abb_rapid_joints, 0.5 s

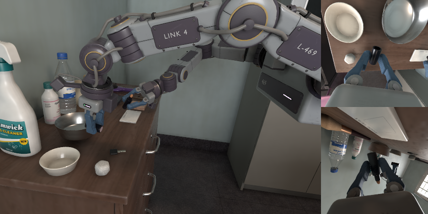R joints 92 32 60 95 -8 22 63, 539 -30 71, 73 59 -34, -67 51 -54, 17. L joints 116 5 18 53 15 -54 -20, 567 185 87, 15 -16 -98, -15 -98 14, 18. Torso joints 372. Camera 380 598 322, 6 -92 -38, -99 -10 9
T_ROB_R: MoveAbsJ [92.1,31.6,59.5,94.9,-7.9,22.2,62.6], vmax, fine, tool0;
T_ROB_R: g_MoveTo 17.4;
T_ROB_L: MoveAbsJ [115.9,5.4,17.6,52.9,15.4,-54.2,-19.6], vmax, fine, tool0;
T_ROB_L: g_MoveTo 17.6;
Set_torso [371.8];

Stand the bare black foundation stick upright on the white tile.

T_ROB_R: MoveAbsJ [88.8,36.6,64.1,94.2,-2.5,14.2,82.4], vmax, fine, tool0;
T_ROB_R: g_MoveTo 0.0;
T_ROB_L: MoveAbsJ [111.3,4.8,12.8,45.4,18.1,-48.4,-16.5], vmax, fine, tool0;
T_ROB_L: g_MoveTo 0.3;
